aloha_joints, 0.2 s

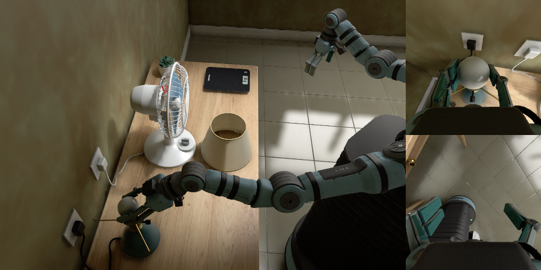R joints 69 0 46 0 -115 0, 552 -213 159, 0 0 -100, 0 -100 0, 120. L joints 55 57 38 16 -53 17, 456 782 224, 45 68 -59, 83 -55 0, 58. Torso joints 281. Camera 0 880 1047, 50 -40 -77, -63 -78 0
[0.958, 0.987, 0.670, 0.272, -0.920, 0.294, 0.48, 1.213, 0.000, 0.797, 0.000, -2.011, 0.000, 1.00, 0.281]

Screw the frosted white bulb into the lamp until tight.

[0.868, 1.084, 0.641, 0.720, -0.814, -0.111, 0.46, 1.215, -0.001, 0.791, -0.001, -2.007, 0.000, 1.00, 0.281]
